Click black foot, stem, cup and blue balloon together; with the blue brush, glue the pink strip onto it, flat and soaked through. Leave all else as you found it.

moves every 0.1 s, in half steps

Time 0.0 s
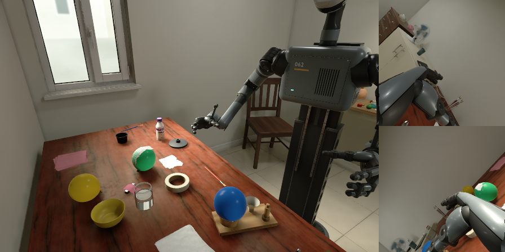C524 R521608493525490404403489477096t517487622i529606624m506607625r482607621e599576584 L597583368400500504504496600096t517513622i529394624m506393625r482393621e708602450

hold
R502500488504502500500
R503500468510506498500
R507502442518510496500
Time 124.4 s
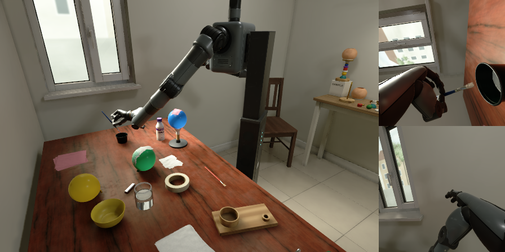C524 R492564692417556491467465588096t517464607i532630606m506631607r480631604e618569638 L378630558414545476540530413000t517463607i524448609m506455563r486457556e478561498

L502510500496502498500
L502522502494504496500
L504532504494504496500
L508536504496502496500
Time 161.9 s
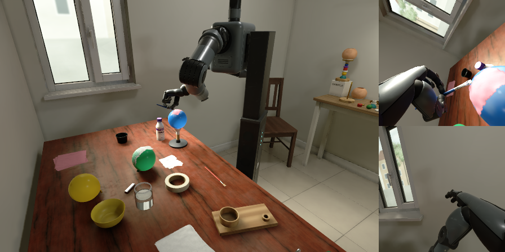C524 R492564692417556491467465588096t517464607i532630606m506631607r480631604e618569638 L467600536454584469586532460000t517464608i524448609m506455563r486457556e503538456

hold
hold
hold
hold
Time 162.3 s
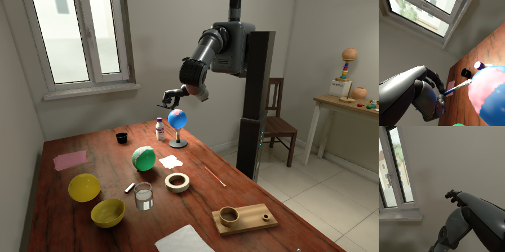C524 R492564692417556491467465588096t517464607i532630606m506631607r480631604e618569638 L467600537454584470586532460000t517464608i524448609m506455563r486457556e503538456

hold
hold
hold
hold
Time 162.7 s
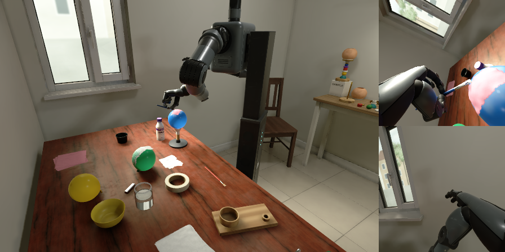C524 R492564692417556491467465588096t517464607i532630606m506631607r480631604e618569638 L467600537454584470586532460000t517464608i524448609m506455563r486457556e503538456

hold
hold
hold
hold
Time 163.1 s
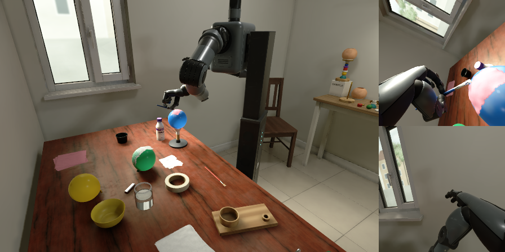C524 R492564692417556491467465588096t517464607i532630606m506631607r480631604e618569638 L467600537454584470586532460000t517464608i524448609m506455563r486457556e503538456

hold
hold
hold
hold
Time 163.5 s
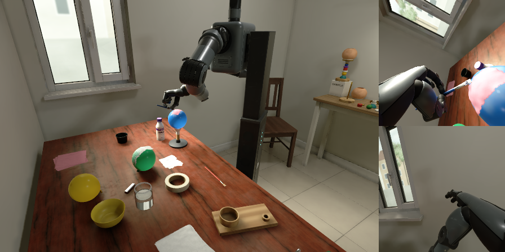C524 R492564692417556491467465588096t517464607i532630606m506631607r480631604e618569638 L467600537454584470586532460000t517464608i524448609m506455563r486457556e503538456

hold
hold
hold
hold
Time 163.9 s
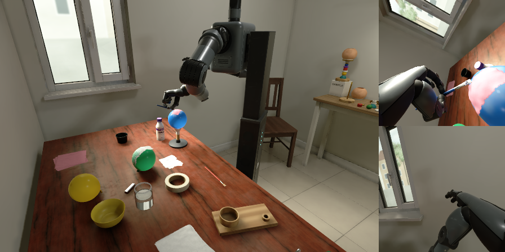C524 R492564692417556491467465588096t517464607i532630606m506631607r480631604e618569638 L467600537454584470586532460000t517464608i524448609m506455563r486457556e503538456

hold
hold
hold
hold
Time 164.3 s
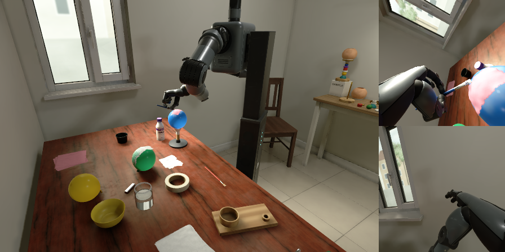C524 R492564692417556491467465588096t517464607i532630606m506631607r480631604e618569638 L467600537454584470586532460000t517464608i524448609m506455563r486457556e503538456

hold
hold
hold
hold
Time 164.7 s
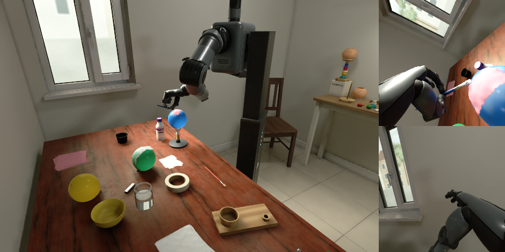C524 R492564692417556491467465588096t517464607i532630606m506631607r480631604e618569638 L467600537454584470586532460000t517464608i524448609m506455563r486457556e503538456

hold
hold
hold
Lt500496498
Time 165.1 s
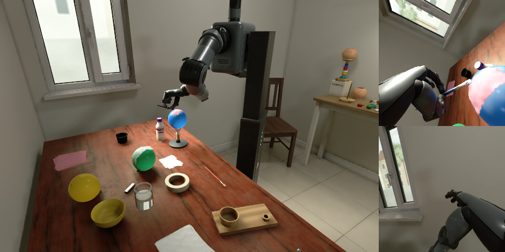C524 R492564692417556491467465588096t517464607i532630606m506631607r480631604e618569638 L467600537454584470586532460000t517464608i524448609m506455563r486457556e503538456

hold
hold
hold
hold
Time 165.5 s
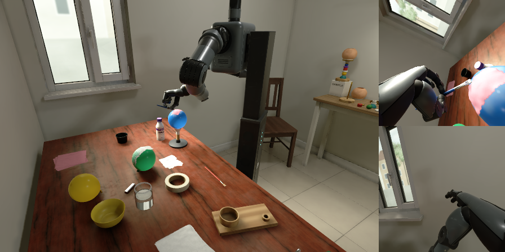C524 R492564692417556491467465588096t517464607i532630606m506631607r480631604e618569638 L467600537454584470586532460000t517464608i524448609m506455563r486457556e503538456

hold
hold
hold
hold
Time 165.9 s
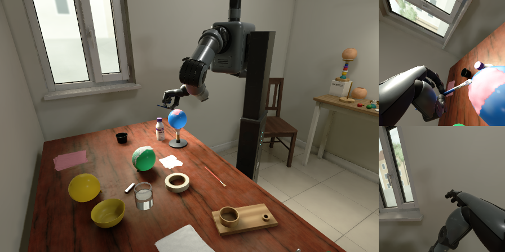C524 R492564692417556491467465588096t517464607i532630606m506631607r480631604e618569638 L467600537454584470586532460000t517464608i524448609m506455563r486457556e503538456

hold
L506494508492500504500
L510488516486500508500
L510488522482500508500
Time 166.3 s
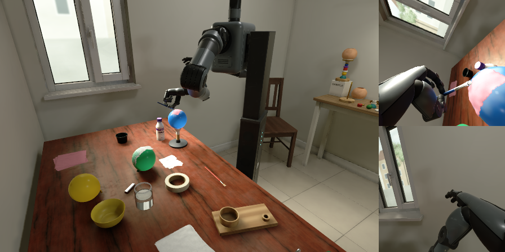C524 R492564692417556491467465588096t517464607i532630606m506631607r480631604e618569638 L468598538451580464585533458000t516463607i524448609m506455563r486457556e504543458

L511490524480498508500
L509492526478498508500e511560538
L509494524478500506500e523558538
L509494524480500506500e531556537
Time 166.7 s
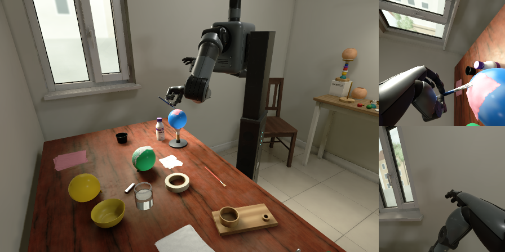C524 R492564692418556491467465588096t517464607i532630606m506631607r480631604e618569638 L470596543447570452583530453000t516463607i524448609m506455563r486457556e507556466

L511496524480498508500e533552539
L511496526478498508500e533548541
L509498526478500508500e533544541
L509500526478500506500e533540539
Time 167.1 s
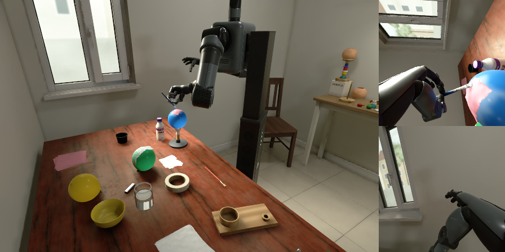C524 R492564692417556491467465588096t517464607i532630606m506631607r480631604e618569638 L472595549444558441582527449000t516463607i524448609m506455563r486457556e514566475

L509500526478500506500e533536541
L509502524478500508500e531532539
L509504524478500508500e517526540
L509506524480498506500
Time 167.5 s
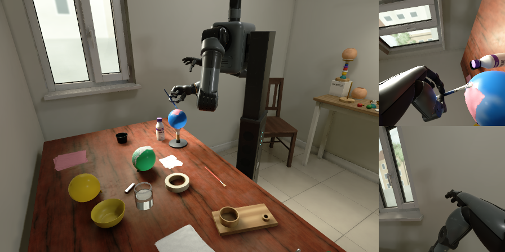C524 R492564692417556491467465588096t517464607i532630606m506631607r480631604e618569638 L474595554441544432581523446000t516463607i524448609m506455563r486457556e520574484

L509504524482498506500
L503494524
L496484514504500498500
L486480482526502491500
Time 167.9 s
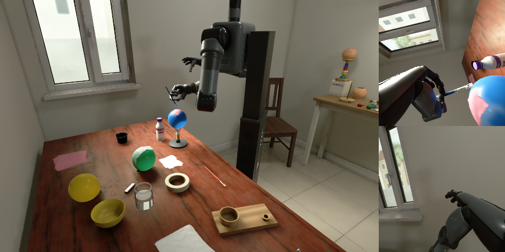C524 R492564693417556491467465588096t517464607i532630606m506631607r480631604e618569638 L474593557441542431581523445000t516463607i524448609m506455563r486457556e519576490

L477482446546502485500
L475490431552502481500
L479500432548502483500
L487510450536502489500e502426418
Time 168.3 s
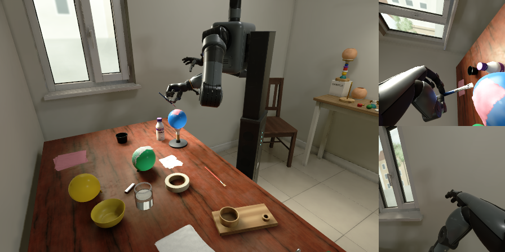C524 R492564692417556491467465588096t517464607i532630606m506631607r480631604e618569638 L469593544448571452583530454000t516463607i524448609m506455563r486457556e522564469

L495516468524502493500e499444446
L500520482e501470472
L502518488504500500500
L498516484508500498500t503496498
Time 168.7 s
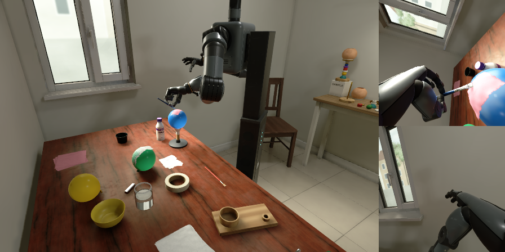C524 R492564693417556491467465588096t517464607i532630606m506631607r480631604e618569638 L469597541449576459584532456000t516463607i524448609m506455563r486457556e522555461

L491514476516500494500
L489512474522500492500
L491512474524502491500
L491514476522502492500
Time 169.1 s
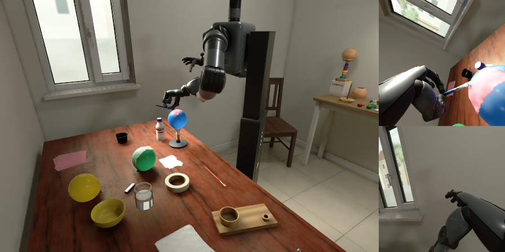C524 R492564692417556491467465588096t517464607i532630606m506631607r480631604e618569638 L467600535454584472586534461000t517463607i524448609m506455563r486457556e522544454

L492516478522500492500
L492516480522500492500
L492518478520502494500
L492518478520502494500e488448484
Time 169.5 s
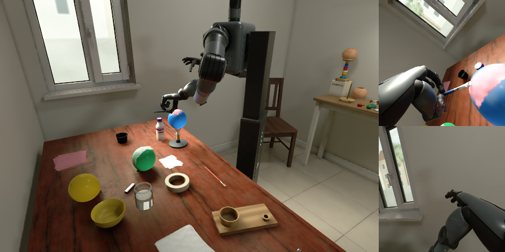C524 R492564692417556491467465588096t517464607i532630606m506631607r480631604e618569638 L465604531459590487587534466000t517463607i524448609m506455563r486457556e520533449

L492520480522500492500e484452488
L492522482522500492500
L492524482522502492500
L494524484520502492500
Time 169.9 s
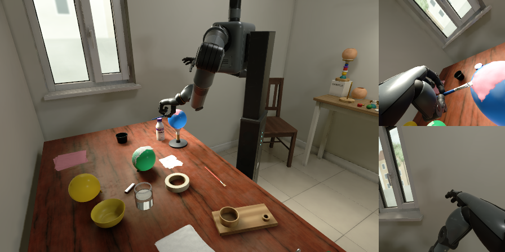C524 R492564692417556491467465588096t517464607i532630606m506631607r480631604e618569638 L464609528466594502590534471000t517463607i524448609m506455563r486457556e518523447

L494524486520500492500
L492524488522500494500
L492520488520502494500
L492500488
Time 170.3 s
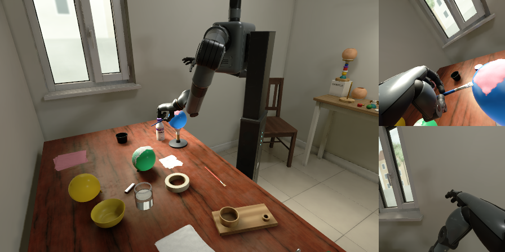C524 R492564692417556491467465588096t517464607i532630606m506631607r480631604e618569638 L463614526470594516591533475000t517463607i524448609m506455563r486457556e518520446

L496476488498498504500
L520454498485490524500
L548442507473484543500e554542497
L562444517469482549500
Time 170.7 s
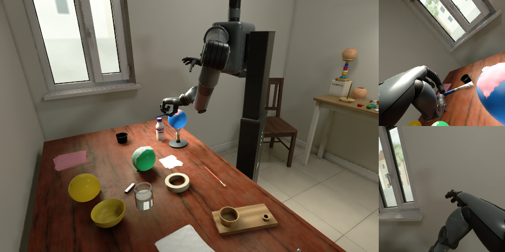C524 R492564692418556491467465588096t517464607i532630606m506631607r480631604e618569638 L468603525451587501584548476000t517463607i524448609m506455563r486457556e523521446

L564454523471486547500
L551474525479490536500
L534496523485494526500
L514510516490496514500
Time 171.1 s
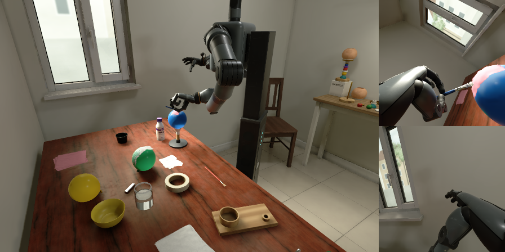C524 R492564692417556491467465588096t517464607i532630606m506631607r480631604e618569638 L477599529431571485572564474000t517463607i524448609m506455563r486457556e536538450

L500518504498498504500t501497499
L496520494508500498500
L496518486516502494500
L494516482518502494500
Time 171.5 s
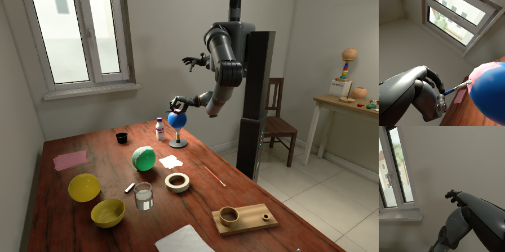C524 R492564692417556491467465588096t517464607i532630606m506631607r480631604e618569638 L476603528433573490573564478000t517463607i524448609m506455563r486457556e536539451

L494516480518500494500
L494518482518500494500
L494518484518500494500
L494520486518500494500
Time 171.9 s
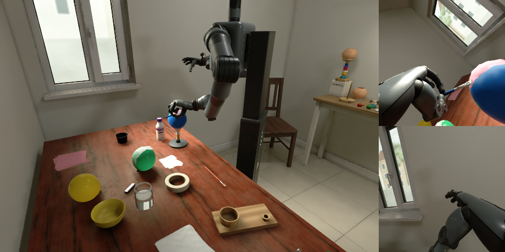C524 R492564692417556491467465588096t517464607i532630606m506631607r480631604e618569638 L475607525436577501576563487000t517463607i524448609m506455563r486457556e533534449

L496520486518500494500
L496520486518500494500
L496520488516500496500
L498512492510500498500
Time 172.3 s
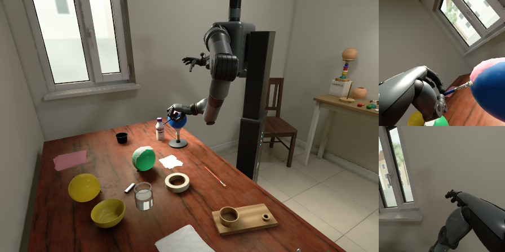C524 R492564692417556491467465588096t517464607i532630606m506631607r480631604e618569638 L474611522439579511579561495000t517463607i524448609m506455563r486457556e531532448

hold
hold
hold
hold
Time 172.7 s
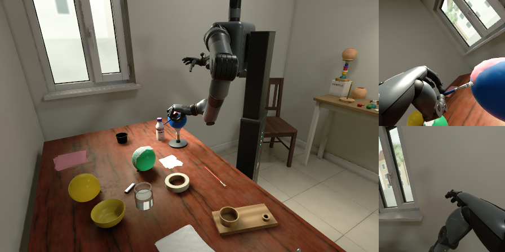C524 R492564692417556491467465588096t517464607i532630606m506631607r480631604e618569638 L474611522439579511579561495000t517463607i524448609m506455563r486457556e531532448

hold
L500488494
L500474490496500500500
L502456508478502504500
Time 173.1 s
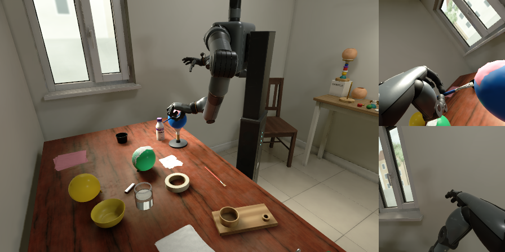C524 R492564692417556491467465588096t517464607i532630606m506631607r480631604e618569638 L474607521439579509579561493000t517463607i524448609m506455563r486457556e530529447

L507442534458502509500e508510502
L509446546454500509500
L507462546460500507500
L503488532474500505500
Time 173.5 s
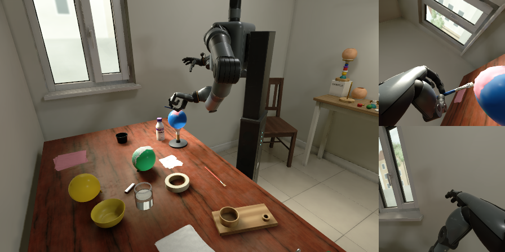C524 R492564692417556491467465588096t517464607i532630606m506631607r480631604e618569638 L475597529435575485575560473000t517463607i524448609m506455563r486457556e534535449

L500512516
L498522502
L498520496502502500500
L496518490510502498500
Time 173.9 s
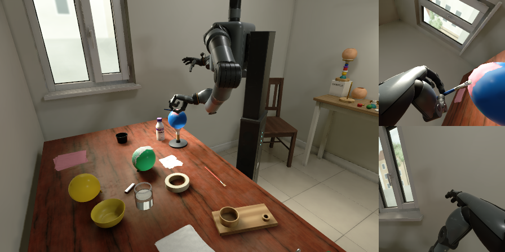C524 R492564692417556491467465588096t517464607i532630606m506631607r480631604e618569638 L475601530435574485575560473000t517463608i524448609m506455563r486457556e535540451

L494518482518500494500
L492520478522500494500
L492520480522500494500
L494522482520500494500
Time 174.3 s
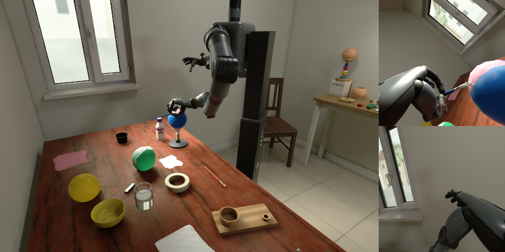C524 R492564692417556491467465588096t517464607i532630606m506631607r480631604e618569638 L473606526438579497578560482000t517463607i524448609m506455563r486457556e532535449

L494524482520500492500
L494524484522502494500
L494524484522502494500
L496524486520500494500
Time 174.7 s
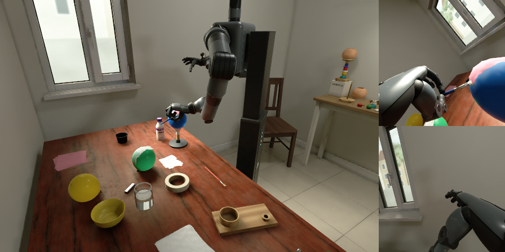C524 R492564692417556491467465588096t517464607i532630606m506631607r480631604e618569638 L472611523443581511581558491000t517463607i524448609m506455563r486457556e529531448

L496522486518500494500
L498504486512500496500
L500478490500500500500
L508452504480498508500
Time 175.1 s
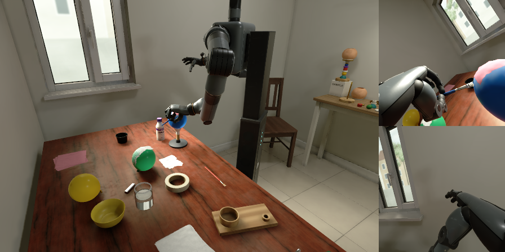C524 R492564692417556491467465588096t517464607i532630606m506631607r480631604e618569638 L472610521444581514582558493000t517463607i524448609m506455563r486457556e527527447

L515436524460498515500e516506502
L523434544448496519500
L527440559444496523500
L529454565446498523500
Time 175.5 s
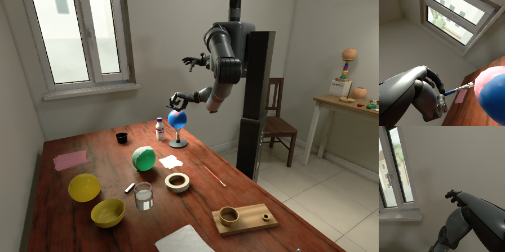C524 R492564692417556491467465588096t517464607i532630606m506631607r480631604e618569638 L477596530432571483573563473000t517463607i524448609m506455563r486457556e535535450

L527468565448500521500
L519488552460500515500
L511504534474500511500
L500514512486500506500
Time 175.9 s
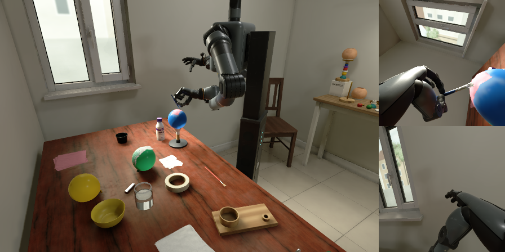C524 R492564692417556491467465588096t517464607i532630606m506631607r480631604e618569638 L480593539426557465567561457000t517463607i524448609m506455563r486457556e542552459

L496518500
L500510506492500502500
L506502516486500504500
L509496524482500506500
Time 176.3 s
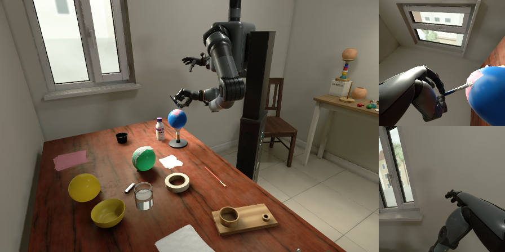C524 R492564692417556491467465588096t517464607i532630606m506631607r480631604e618569638 L481595541424552461565559452000t517463607i524448609m506455563r486457556e543555463

L509496526480500506500
L509498524480500506500
L508500522480500506500
L508502522480500506500
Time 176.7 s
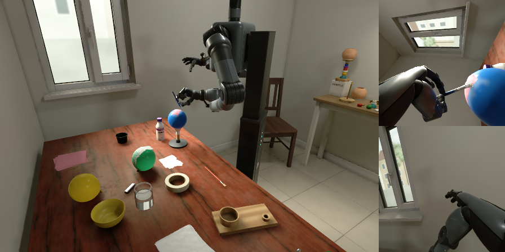C524 R492564692417556491467465588096t517464607i532630606m506631607r480631604e618569638 L482594546422541453562554443000t517463607i524448609m506455563r486457556e544561468

L509502524480500508500
L509502524482498508500
L509504524482498506500
L509506524480500506500
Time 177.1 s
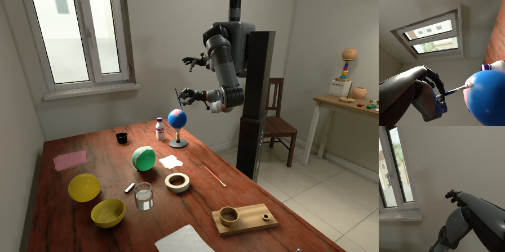C524 R492564692417556491467465588096t517464607i532630606m506631607r480631604e618569638 L484594551420530448560549437000t517463607i524448609m506455563r486457556e545566474

L508504522482500506500
L508492522490500502500
L504478516502498496500
L486470494520496482500
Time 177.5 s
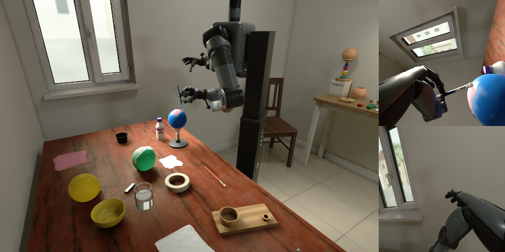C524 R492564692417556491467465588096t517464607i532630606m506631607r480631604e618569638 L485591555421529446561546436000t517463607i524448609m506455563r486457556e547569479

L463468471533492469500
L447476457535492463500
L439488453533494461500
L437500453533494459500e491470460
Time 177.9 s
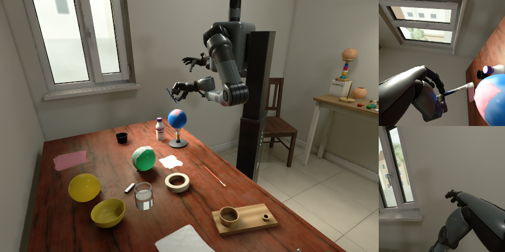C524 R492564692417556491467465588096t517464607i532630606m506631607r480631604e618569638 L474589546437562454577541451000t517463607i524448609m506455563r486457556e548563471

L437508455531494459500
L439516457527498461500
L447520463525500465500
L468514477516500480500
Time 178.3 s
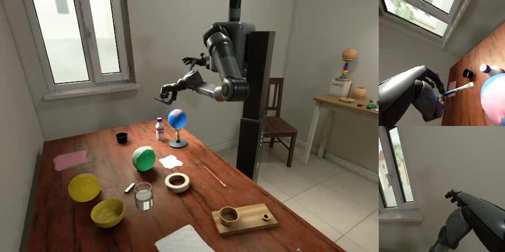C524 R492564692417556491467465588096t517464607i532630606m506631607r480631604e618569638 L463593538458585468587527459000t517463607i524448609m506455563r486457556e546557464

hold
hold
hold
hold
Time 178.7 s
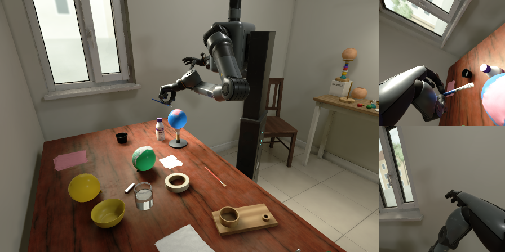C524 R492564692417556491467465588096t517464607i532630606m506631607r480631604e618569638 L462593538459585468587527459000t517463607i524448609m506455563r486457556e546556464

hold
hold
hold
hold
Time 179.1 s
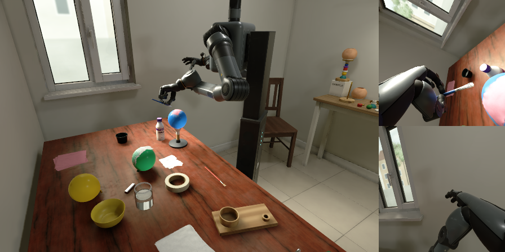C524 R492564692417556491467465588096t517464607i532630606m506631607r480631604e618569638 L462593538459585468587527459000t517463607i524448609m506455563r486457556e546556464

hold
hold
hold
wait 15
Lt500497499i500505496
